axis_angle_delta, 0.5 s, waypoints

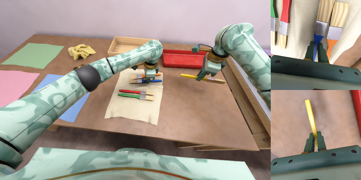R 515 -306 92, 1 -1 -100, 94 -34 1, 10. L 540 -46 15, 0 2 -100, 100 8 0, 12. Base. Camera 169 4 481, 54 3 -84, 6 -100 0

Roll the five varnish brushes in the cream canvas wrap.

right position: 0.0 0.0 0.0; gripper: 0.7
left position: -0.5 0.3 1.2; rotation: 0.14 0.99 -0.09 0.1; gripper: 0.9
base: 0.0 0.0 0.0
